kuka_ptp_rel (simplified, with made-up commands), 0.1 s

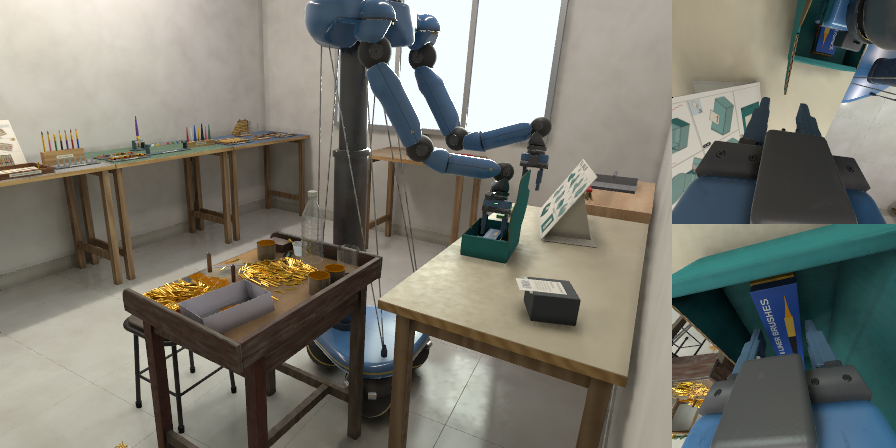R joints -32 23 59 -11 -89 -58, 491 -12 54, 0 -23 -97, 100 2 0, 58. L joints -1 24 86 13 -108 -83, 572 158 206, 1 -21 -98, -100 -2 0, 40. Torso joints 789. Base. Camera 845 -1704 596, -50 81 -30, 85 52 2

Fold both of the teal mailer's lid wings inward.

R: PTP_REL {A1 1.78, A2 -2.13, A3 6.65, A4 1.04, A5 -3.99, A6 -2.76}
